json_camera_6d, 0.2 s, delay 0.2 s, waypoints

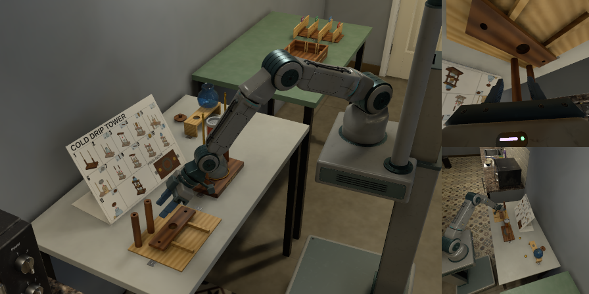R -188 195 1612, -65 71 27, 26 54 -80, 51. Base. Camera 1167, -1 -83 -56
{"arm": {"position": [-0.188, 0.195, 1.612], "rotation": [0.718, 0.447, 0.533, 0.259, 0.540, -0.801], "gripper": 0.051}, "base": [0.000, 0.000, 0.000]}

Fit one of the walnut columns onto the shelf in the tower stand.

{"arm": {"position": [-0.190, 0.197, 1.614], "rotation": [0.717, 0.449, 0.533, 0.258, 0.540, -0.801], "gripper": 0.051}, "base": [0.000, 0.000, 0.000]}
